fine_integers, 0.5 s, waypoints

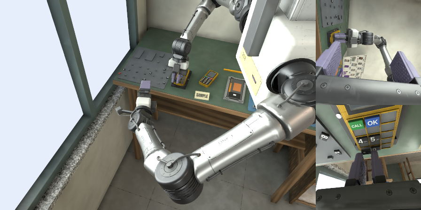R 294 -311 905, 14 37 -92, -94 35 0, 14. L 445 -81 1045, -12 -99 0, 0 0 100, 94. Base. Camera 433 661 1787, -3 -67 -74, -100 4 1
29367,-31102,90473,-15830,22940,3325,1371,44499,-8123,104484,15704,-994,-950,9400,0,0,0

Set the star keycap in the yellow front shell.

29388,-31091,90215,-15935,22869,3349,2871,44494,-8117,104485,15704,-994,-950,9400,-8,-18,-1
